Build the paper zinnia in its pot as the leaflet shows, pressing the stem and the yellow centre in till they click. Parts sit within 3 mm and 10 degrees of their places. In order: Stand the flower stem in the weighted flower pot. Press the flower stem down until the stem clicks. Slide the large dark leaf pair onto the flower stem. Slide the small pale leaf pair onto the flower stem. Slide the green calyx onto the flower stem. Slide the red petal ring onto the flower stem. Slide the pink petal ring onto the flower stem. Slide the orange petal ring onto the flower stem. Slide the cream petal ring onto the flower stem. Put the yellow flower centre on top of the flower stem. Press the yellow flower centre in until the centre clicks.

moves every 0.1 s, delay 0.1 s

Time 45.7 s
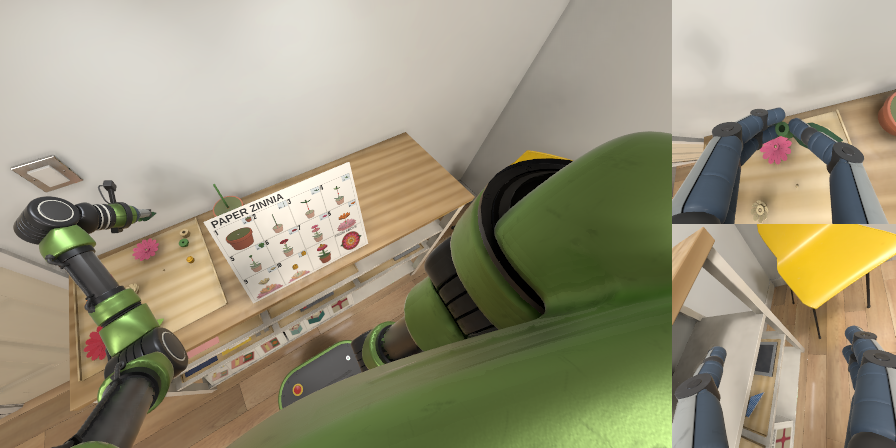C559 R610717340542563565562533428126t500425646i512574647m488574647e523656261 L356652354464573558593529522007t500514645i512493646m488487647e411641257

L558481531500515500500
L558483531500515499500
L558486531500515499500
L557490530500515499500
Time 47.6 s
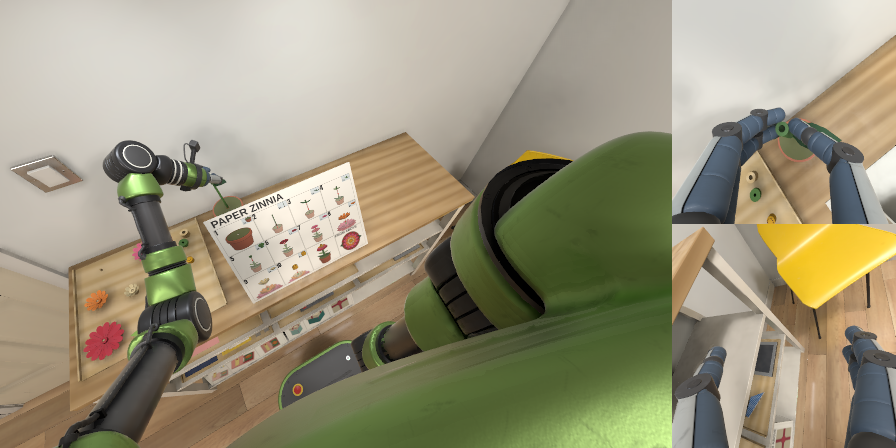C559 R610717340542563565562533428126t500425646i512574647m488574647e523656261 L405644380492573568594528481006t500513645i512493646m488487647e422635273

hold
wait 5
L500502499500500503500
L500504499500500505500
L501506499500500505500
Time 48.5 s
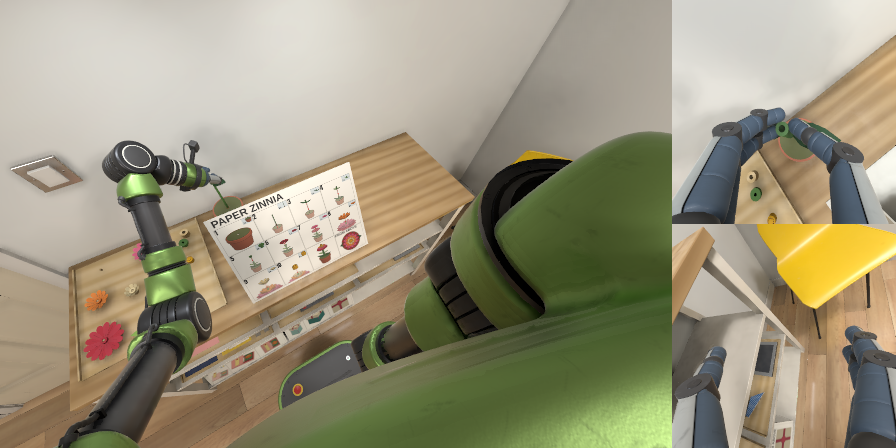C559 R610717340542563565562533428126t500425646i512574647m488574647e523656261 L405644380492573568594529481006t500513645i512493646m488488647e422635273

L501508499500500504500
L501511499
L500515499
L500523499
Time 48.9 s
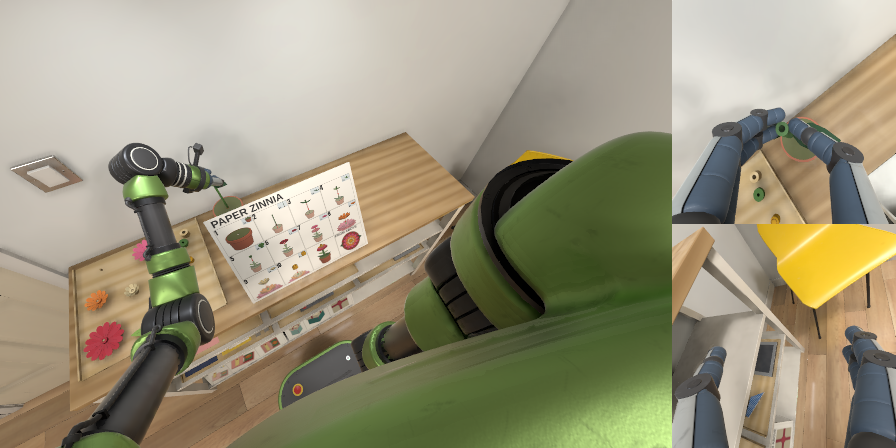C559 R610717340542563565562533428126t500425646i512574647m488574647e523656261 L405647380488573568592533481006t500513645i512493646m488488647e423636272

L499531499
L500536499
L500539498
L500540498
